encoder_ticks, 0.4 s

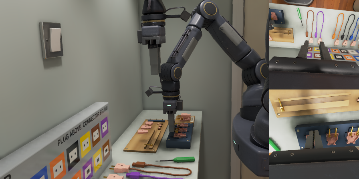R joints -24 45 7 105 -33 46 55, 409 -9 60, 0 0 -100, 0 -100 0, 2. L joints -15 7 -9 87 -19 88 7, 413 270 326, -1 0 -100, 0 100 0, 30. Torso joints 514. Base. Camera 269 1054 417, 25 -95 -18, -97 -25 -5
1778,2562,2130,3238,1678,2566,2676,2,1879,2132,1941,3042,1837,3046,2124,30,514,0,0,2048

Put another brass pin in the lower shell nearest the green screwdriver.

1784,2567,2130,3241,1675,2554,2669,0,1879,2132,1941,3042,1837,3046,2124,30,514,0,0,2048
